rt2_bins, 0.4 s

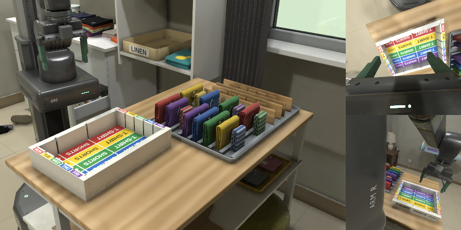R 449 -110 302, 0 0 -100, 0 100 0, 110. Base. Camera 1432 -471 638, -70 55 -45, 61 79 1

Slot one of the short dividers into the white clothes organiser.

0 128 130 128 128 128 128 0 119 194 142
